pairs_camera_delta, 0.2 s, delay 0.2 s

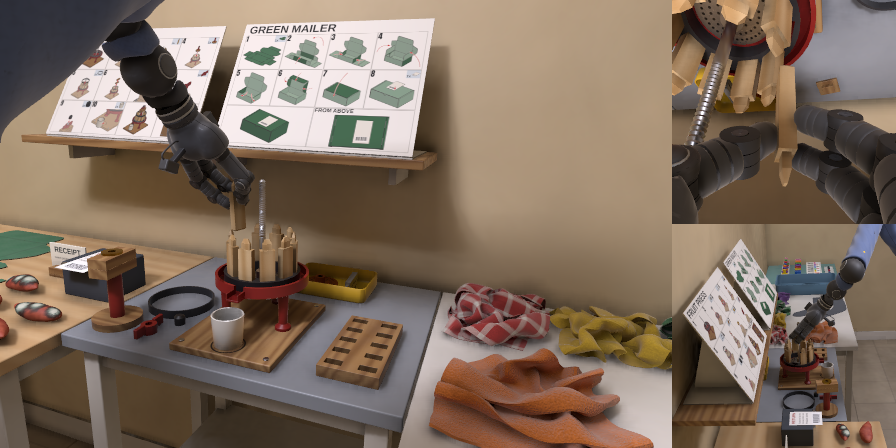R -189 -54 830, 32 65 70, -85 -14 51, 7, tips 0 -14 176, 15 16 178, -15 14 178. Base. Camera 395, 3 -97 -24

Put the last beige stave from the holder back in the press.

position x=+8 y=+55 z=+18 rotation rx=+1.0 ry=+2.6 rz=+3.6 grip=-7 thumb thumb_x=+0 thumb_y=+14 thumb_z=-6 index index_x=+0 index_y=-11 index_z=-4 middle middle_x=+0 middle_y=-11 middle_z=-4 | base forward=+0 left=+0 turn_left=+0.0
